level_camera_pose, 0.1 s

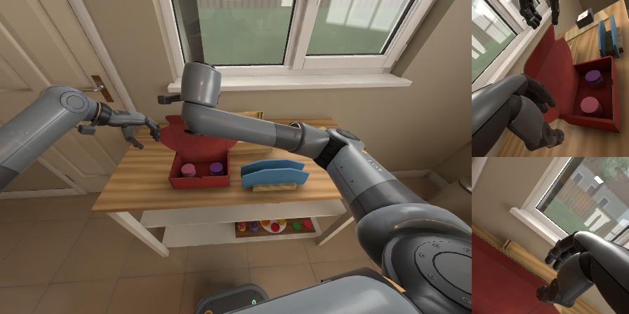R -98 260 487, -3 93 37, -7 -37 92, 40, tips 17 18 124, 26 75 124, 6 75 125, -15 75 121. L -311 356 433, 8 99 7, -72 11 -69, 40, tips 16 -18 124, 26 -75 125, 6 -75 125, -15 -75 121. Base. Camera 566, 0 71 70, 100 0 0
R475565372497593537493463592040t500500500i500500500m500500500r500500500 L422589358508599507428511431040t500500500i500500500m500500500r500500500 B500500500

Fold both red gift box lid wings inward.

R490566375497598521494479598040t500499500i500501500 L421584360507600506445509417040i501500500
